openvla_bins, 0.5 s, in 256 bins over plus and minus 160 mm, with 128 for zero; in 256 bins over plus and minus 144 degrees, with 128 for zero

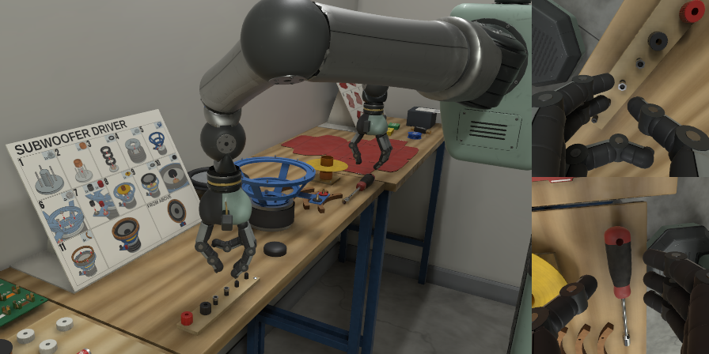R 313 -49 1572, -2 95 31, 87 17 -46, 44, tips 0 -32 145, 23 30 147, 0 30 147, -23 30 146. L -71 157 944, 1 95 31, -100 2 -3, 17, tips 0 16 145, 23 -15 147, 0 -18 147, -23 20 108. Base. Camera 1380, 3 -95 -32

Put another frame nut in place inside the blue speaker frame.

128 128 128 128 128 128 89 128 128 128 128 128 128 128 128 128 128 128 128 128 143 134 128 128 128 33 128 128 128 128 128 128 128 128 128 128 128 128 128 128 128
